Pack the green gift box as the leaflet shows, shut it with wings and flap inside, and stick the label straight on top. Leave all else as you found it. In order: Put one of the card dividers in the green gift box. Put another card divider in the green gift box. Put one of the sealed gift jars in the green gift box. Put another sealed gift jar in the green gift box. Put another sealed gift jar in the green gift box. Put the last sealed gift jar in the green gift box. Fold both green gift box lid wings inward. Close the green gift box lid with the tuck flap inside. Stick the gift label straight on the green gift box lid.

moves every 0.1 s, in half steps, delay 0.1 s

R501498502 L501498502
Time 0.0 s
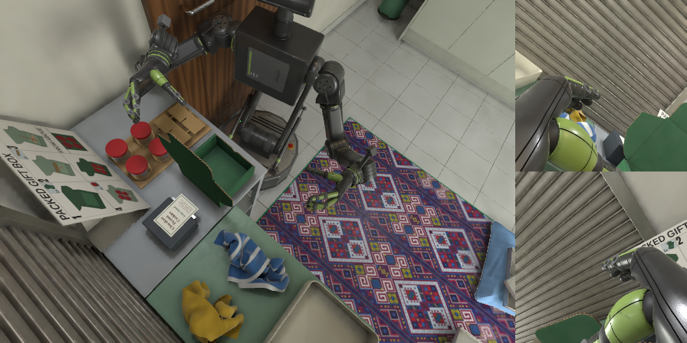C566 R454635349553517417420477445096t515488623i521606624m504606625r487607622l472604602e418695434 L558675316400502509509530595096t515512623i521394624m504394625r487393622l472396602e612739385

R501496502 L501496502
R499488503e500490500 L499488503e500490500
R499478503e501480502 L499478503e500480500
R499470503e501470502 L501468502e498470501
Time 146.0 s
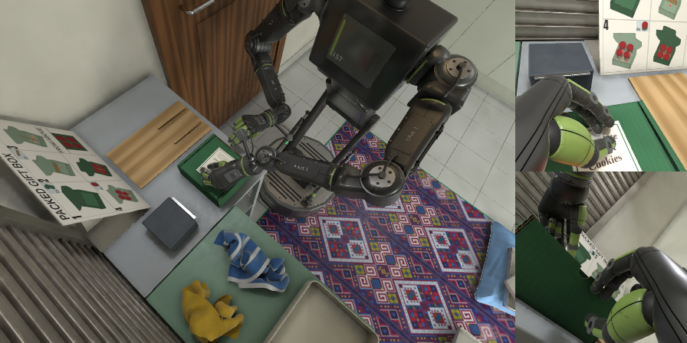C566 R500705366423547457468413462024t515527624i524566625m506566625r490540566l479540559e523681463 L479693334446571545565501576008t515465625i524442626m506442625r490460566l479461560e589632298

R493506490
hold
Ri500501501 Lm500494502
hold
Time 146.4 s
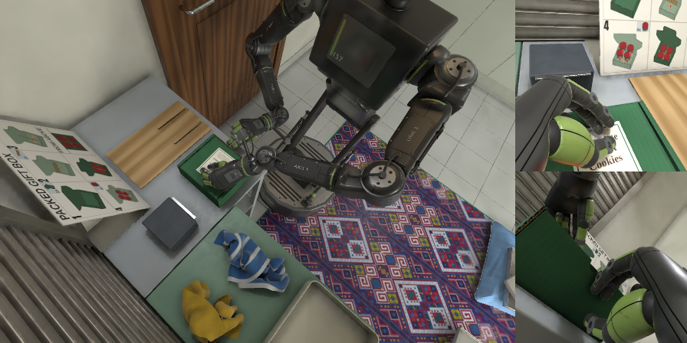C566 R499707365424548456467413462024t515527624i523565625m506566625r490540566l479540559e523682461 L480693334446571545565501576008t515465625i524442626m506442626r490460566l479461560e589632298

L504512501m501494502
Ri501502501 L511512507
Ri501503501 L517512516
L522512523
L522512525
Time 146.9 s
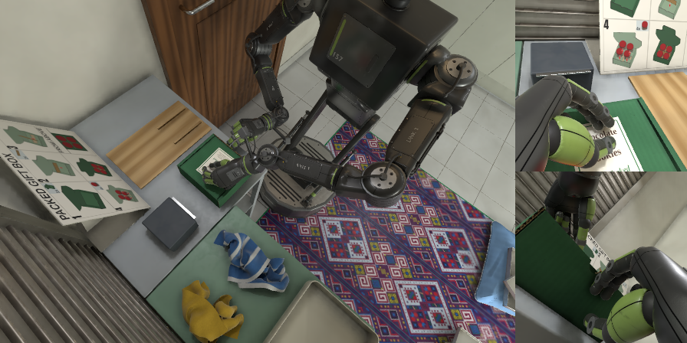C566 R499707365424548456467413462023t515527624i524564625m506566625r490540566l479540559e523682462 L481693335445571545565502576011t515465625i524442626m508435628r490460566l479461560e589633298

Ri501504500 L524514524m498504499
Ri501504500 L524514524m498506498
Ri500505501 L524514524m498508498
L524514524m498509497
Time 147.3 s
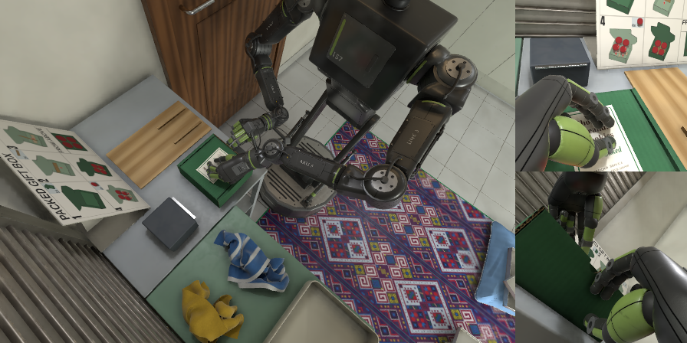C566 R499707365424548456467413462024t515527624i524565625m506566625r490540566l479540559e523682462 L485693340445571545565502576012t515465625i524442626m507435628r490460566l479461560e591635297

L524512524m498508498
L524512524m499507498
Ri501505501 L524512522m499505498
L524512524
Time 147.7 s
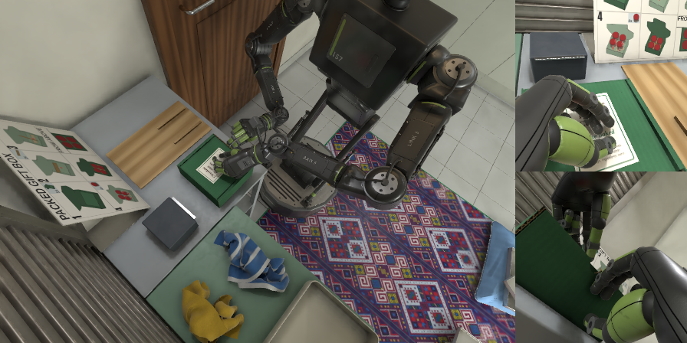C566 R499707365424548456467413462024t515527624i523565625m506566625r490540566l479540559e523682462 L489694345445571545565502576008t515465625i524442626m506442625r490460566l479461560e593637297

L524512522
L524510522
L524510522m500500501
Ri501505501 L522512518
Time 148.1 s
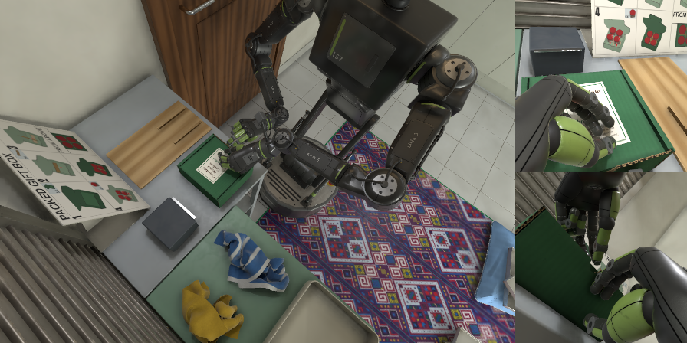C566 R499707365424548456467413462024t515527624i524566625m506566625r490540566l479540559e523682462 L493694350445571545565501576007t515465625i524442626m505444624r490460566l479461560e594639297

L517512514m501499502
Ri501506501 Lm501499502
Lm500499502
hold
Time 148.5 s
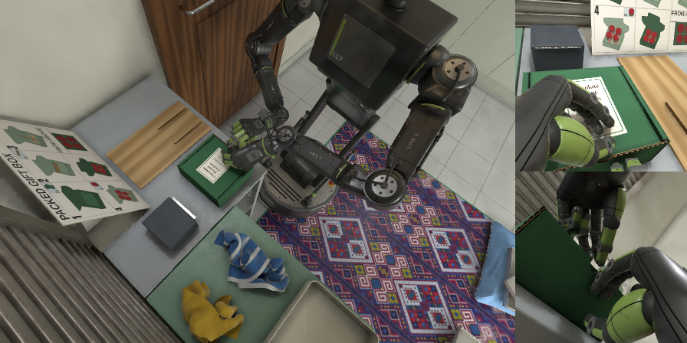C566 R499707365424548457467414462024t515527624i524566625m506566625r490540566l479540559e523682462 L495694351445571545565501576007t515465625i524442626m506443625r490460566l479461560e594640297

Lm500498501
hold
R502500499i501506502 L505508503m500498501
R507494517 L505492503m500498502
R509484537497500499500t500497500i500509501m500503500 L506472500t500505500i500495500m499492501
R496470549497500497500i500503499e468458560 L517456488501498502500t500511500i500489500m500488500e487472498
R474452552498500492500i499498498e453442565 L533452477499494504500m500490499e501472489
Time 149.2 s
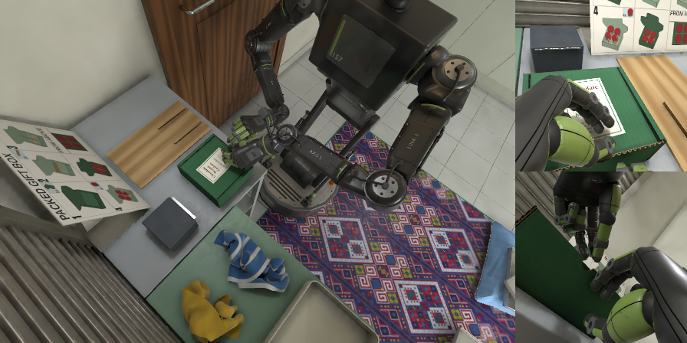C566 R500706369424548456467413462028t515527624i525572627m506567625r490540566l479540559e522680465 L495691352446571545565501576010t515466625i524441626m506440626r490460566l479461560e595639297

R457440551496502489500e448426568 L554460464499492509500e522484483
R446432548496502487500 L569466453495490512500m500499500e540494479
R441430547494502487500i500498500 L576470447495488512500e548498479
R445434544495500489500 L576472449497488511500e549500483
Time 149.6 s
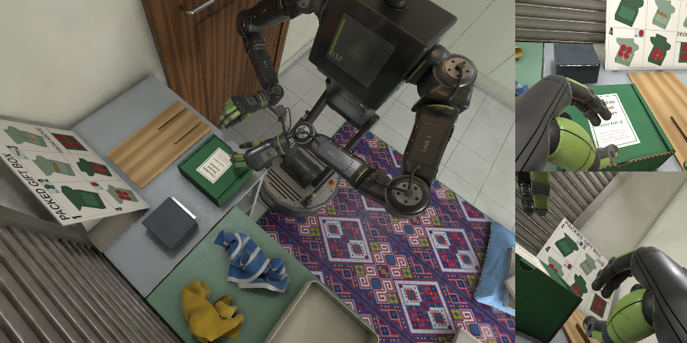C566 R490693380428553455460416465031t515524624i524570625m506569625r490540566l479540559e513667477 L505681344439568540560506580030t515475625i524431626m506430625r490460566l479461560e605634290

R455446537497500490500 L574472450495488512500e550498485
R467460527498502492500 L571472451495488512500e547496490
R483478514 L558478459497490509500e534496494
L541486471498492507500e510500499
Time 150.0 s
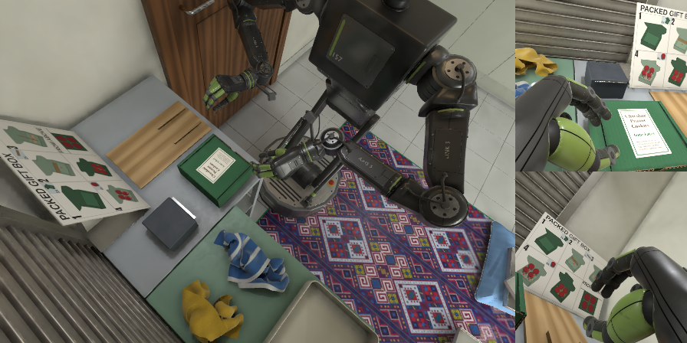C566 R480681389432557454453418467030t515524624i524569625m506569625r490540566l479540559e505651486 L521674333430564532551513585030t515476625i524431626m506430626r490460566l479461560e624633285

L522494485
L509500495501500502500
hold
R504502499
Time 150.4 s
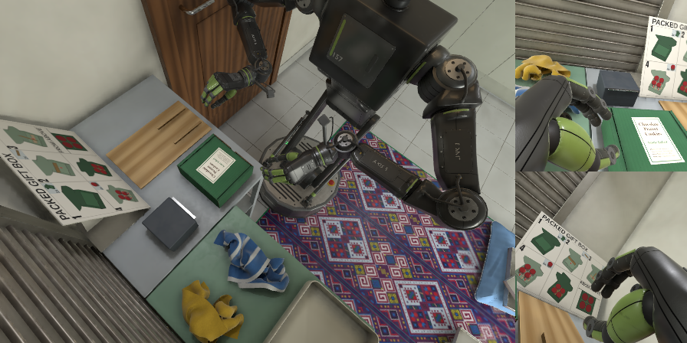C566 R479680389432557454453418468030t515524624i524569625m506569625r490540566l479540559e504650487 L526672329427562529548516586030t515476625i524431626m506430626r490460566l479461560e631632284

hold
hold
L503502497
R506500498
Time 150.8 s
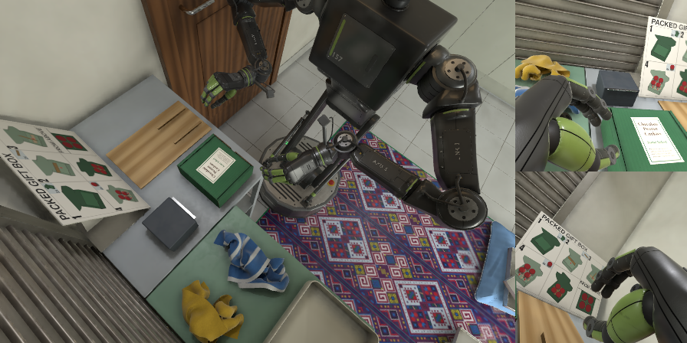C566 R479680389432557454453418468030t515524624i524569625m506569625r490540566l479540559e504650487 L526672329427562529548516586030t515476625i524431626m506430626r490460566l479461560e631632284

hold
L503502497
hold
hold
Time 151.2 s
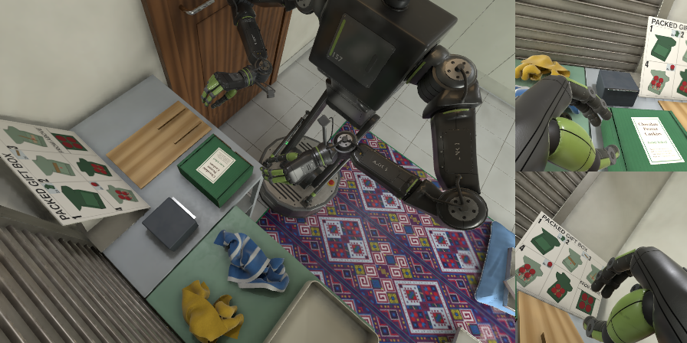C566 R479680389432557454453418468030t515524624i524569625m506569625r490540566l479540559e504650487 L526672329427562529548516586030t515476625i524431626m506430626r490460566l479461560e631632284

done
